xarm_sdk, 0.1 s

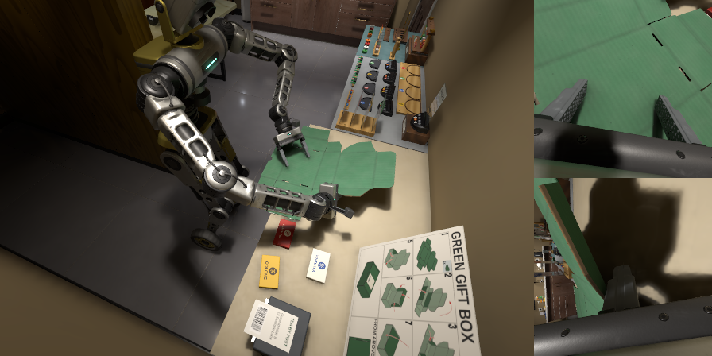R 630 -134 851, 38 76 -53, 20 -63 -75, 0. L 444 1 840, 59 -53 -61, -70 -71 -7, 92. Base. Camera 524 -701 1574, -18 60 -78, 95 31 2
right.set_servo_cartesian([629.8, -134.3, 850.7, -125.1, -23.1, -11.4])
right.set_gripper_position(0)
left.set_servo_cartesian([443.6, 1.2, 839.8, -173.9, -51.9, -49.6])
left.set_gripper_position(708)
base.move(0.0, 0.0, 0.0)

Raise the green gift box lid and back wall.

right.set_servo_cartesian([629.0, -133.8, 853.3, -124.4, -28.4, -8.7])
right.set_gripper_position(1)
left.set_servo_cartesian([444.4, 2.6, 831.4, -180.4, -48.1, -44.6])
